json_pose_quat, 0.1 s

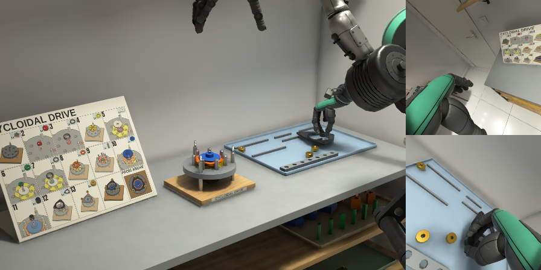R 168 -608 868, 1 -1 -100, 59 -81 1, 12, tips 15 32 124, 24 60 125, 6 58 125, -10 41 57, -22 42 51. L 540 188 1366, 0 1 -100, -100 0 0, 96, tips 15 12 123, 21 -106 124, 4 -106 125, -13 -107 122, -28 -104 102. Base. Camera 624 1385 1572, -2 -94 -34, -100 3 0
{"right": {"position": [0.168, -0.608, 0.868], "rotation": [0.005, 0.951, 0.308, 0.002], "gripper": 0.012, "thumb": [0.015, 0.032, 0.124], "index": [0.024, 0.060, 0.125], "middle": [0.006, 0.058, 0.125], "ring": [-0.010, 0.041, 0.057], "little": [-0.022, 0.042, 0.051]}, "left": {"position": [0.540, 0.188, 1.366], "rotation": [0.002, -0.707, 0.707, 0.002], "gripper": 0.096, "thumb": [0.015, 0.012, 0.123], "index": [0.021, -0.106, 0.124], "middle": [0.004, -0.106, 0.125], "ring": [-0.013, -0.107, 0.122], "little": [-0.028, -0.104, 0.102]}, "base": [0.000, 0.000, 0.000]}

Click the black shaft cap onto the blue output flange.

{"right": {"position": [0.218, -0.585, 0.877], "rotation": [0.005, 0.946, 0.325, 0.002], "gripper": 0.000, "thumb": [0.016, 0.046, 0.121], "index": [0.023, 0.053, 0.123], "middle": [0.006, 0.051, 0.122], "ring": [-0.010, 0.042, 0.056], "little": [-0.021, 0.042, 0.051]}}
